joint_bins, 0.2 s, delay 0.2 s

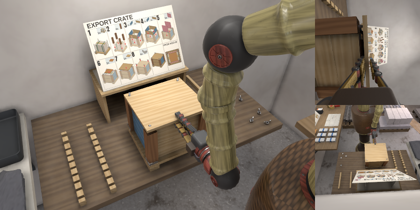R joints -14 30 82 81 31 -99 -83, 544 -16 243, 96 -28 -4, 4 -1 100, 16. Torso joints 406. Base. Camera 86 478 917, 57 -48 -67, -67 -75 -3

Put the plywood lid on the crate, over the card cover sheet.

128 129 128 127 128 127 128 51 128 128 128 128
